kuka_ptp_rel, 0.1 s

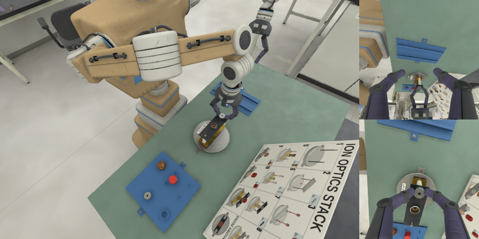R joints 117 -3 -111 75 -74 28 165, 426 -65 113, 0 0 -100, 100 5 0, 18, tips 0 -17 145, 0 18 146. L joints 126 56 -112 113 -58 30 -14, 388 233 171, 7 -50 -86, 99 15 0, 60, tips 0 39 146, 0 -38 146. Torso joints 423. Base. Camera 518 -442 663, -34 41 -85, 81 58 -5

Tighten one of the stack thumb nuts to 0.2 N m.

R: PTP_REL {A1 0.00, A2 -0.07, A3 -0.04, A4 -0.10, A5 0.01, A6 0.05, A7 -0.03}
R: GRIP(18.8)
R: SET_thumb({thumb_x 0.0, thumb_y -5.3, thumb_z 1.6})
R: SET_index({index_x 0.0, index_y 7.4, index_z 2.3})
L: PTP_REL {A1 -0.01, A2 0.01, A3 -0.02, A4 -0.06, A5 0.00, A6 0.03, A7 -0.06}
L: GRIP(60.3)
